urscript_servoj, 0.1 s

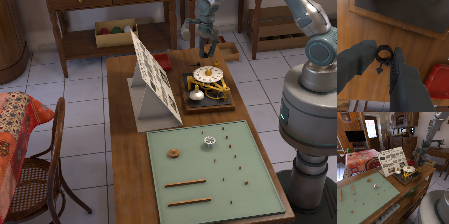R joints 36 38 102 8 36 41, 504 -317 96, 10 3 -99, 99 12 10, 26. Torso joints 165. Base. Camera 555 1607 1242, 5 -79 -61, -100 -3 -5
servoj([0.6244, 0.6589, 1.7872, 0.1319, 0.6316, 0.7238])
rq_move(181)
set_torso([0.165])
set_base([0.000, 0.000, 0.0000])

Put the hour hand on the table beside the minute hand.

servoj([0.6854, 0.7210, 1.7774, 0.1396, 0.5779, 0.6533])
rq_move(254)
set_base([0.000, 0.000, 0.0001])
